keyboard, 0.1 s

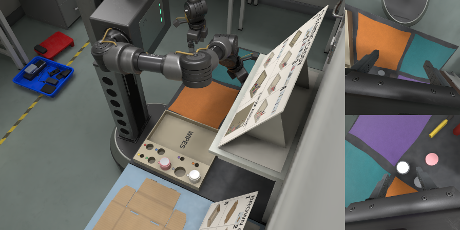R 235 1139 1031, 43 89 15, 33 0 -94, 65. L 27 1039 1145, 0 100 0, 39 0 92, 110. Base. Camera 1253, -6 80 60, 100 8 0

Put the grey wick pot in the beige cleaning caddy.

R> d2 f6 w1
